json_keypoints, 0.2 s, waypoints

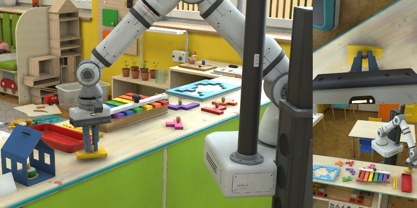R 117 559 39, -1 -1 -100, -33 94 -1, 13. Base. Camera -1332 568 562, 96 -13 -26, -13 -99 2
{"arm": {"points": [117.6, 560.1, 158.9, 122.3, 543.2, 39.1, 111.2, 574.5, 38.8]}, "base": [0.0, 0.0, 0.000]}

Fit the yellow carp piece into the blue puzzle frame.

{"arm": {"points": [120.1, 557.6, 204.7, 122.7, 546.8, 84.8, 115.9, 566.0, 84.6]}}
